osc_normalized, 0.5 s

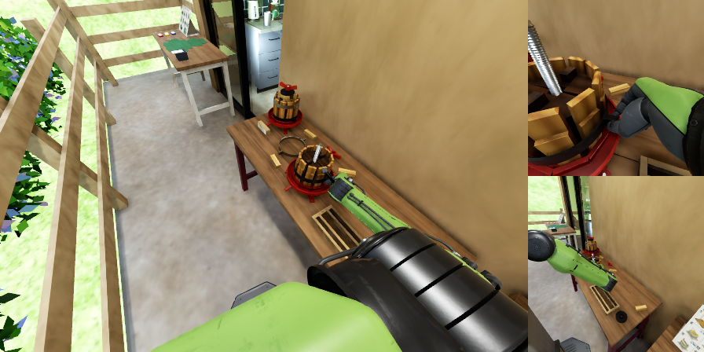R 438 -487 126, 50 6 -87, 13 -99 1, 0, tips 17 38 124, 17 58 125, 7 45 63, -10 43 56. Base. Head -23 53. Camera 120 -30 789, 56 -24 -80, -39 -92 0

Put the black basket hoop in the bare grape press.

[0.002, 0.000, -0.207, -0.001, 0.147, 0.011, 1.00, 0.000, 0.000, 0.000, 0.000, 0.000, 0.000, 0.000, 0.000, 0.000, 0.000, 0.000, 0.000, 0.000, 0.000, 0.000, 0.000, 0.000]
